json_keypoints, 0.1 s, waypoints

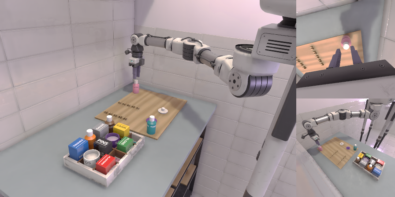R 901 -231 124, 0 0 -100, 15 -99 0, 31. Base. Camera 140 711 562, 52 -74 -44, -80 -60 6
{"arm": {"points": [901.4, -231.8, 244.1, 897.4, -206.3, 124.2, 905.2, -256.4, 124.0]}, "base": [0.0, 0.0, 0.000]}

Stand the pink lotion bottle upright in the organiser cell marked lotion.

{"arm": {"points": [903.0, -233.1, 235.7, 899.6, -208.4, 115.6, 907.4, -258.5, 115.8]}, "base": [0.1, -0.4, 0.000]}
